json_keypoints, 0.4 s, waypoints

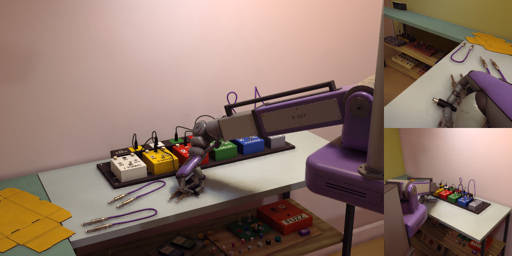R 555 168 -4, -41 12 -90, 29 96 -1, 0, tips 18 36 104, 19 57 103, 7 33 79, -8 30 72, -17 31 63. Base. Camera -451 1340 797, 61 -71 -34, -76 -65 -2
{"arm": {"points": [604.6, 153.7, 104.8, 552.3, 158.1, -3.6, 558.1, 177.2, -3.8], "thumb": [17.9, 36.2, 103.9], "index": [19.1, 57.3, 103.1], "middle": [6.7, 33.3, 79.3], "ring": [-8.2, 29.6, 71.9], "little": [-16.6, 30.8, 62.7]}, "base": [0.0, 0.0, 0.000]}

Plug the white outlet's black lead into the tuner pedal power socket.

{"arm": {"points": [605.4, 153.4, 109.2, 552.5, 157.3, 1.1, 558.3, 176.4, 0.8], "thumb": [19.5, 52.3, 94.0], "index": [22.7, 41.8, 93.2], "middle": [6.8, 32.5, 74.1], "ring": [-8.1, 29.0, 65.9], "little": [-16.2, 30.7, 59.5]}, "base": [0.0, -0.1, 0.000]}
